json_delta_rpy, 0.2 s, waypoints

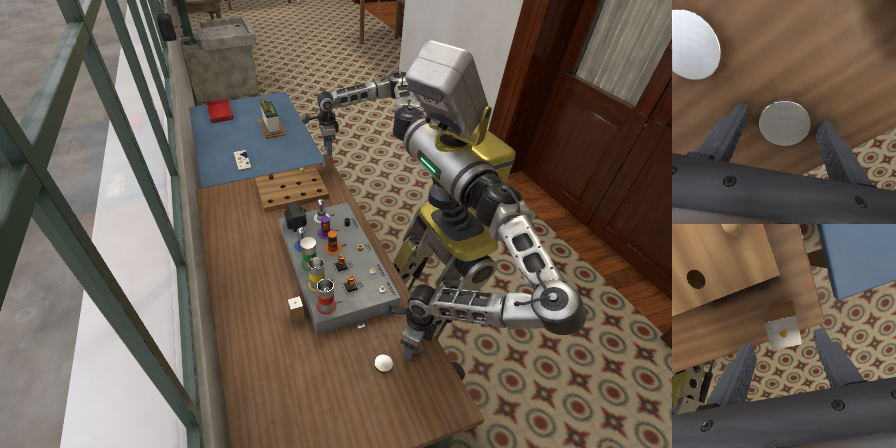R 199 -574 109, 0 0 -100, -19 -98 0, 59. L 297 313 16, 0 0 -100, -80 -60 0, 70. Base. Camera 697 768 1020, -27 -68 -69, -92 38 -2

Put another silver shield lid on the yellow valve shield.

{"right": {"position": {"x": 0.1, "y": 0.0, "z": 0.0}}, "left": {"position": {"x": 0.0, "y": -0.3, "z": -1.2}, "rotation": {"roll": 0.0, "pitch": -0.1, "yaw": 0.0}}, "base": {"forward": -0.1, "left": 0.0, "turn_left": 0.0}}
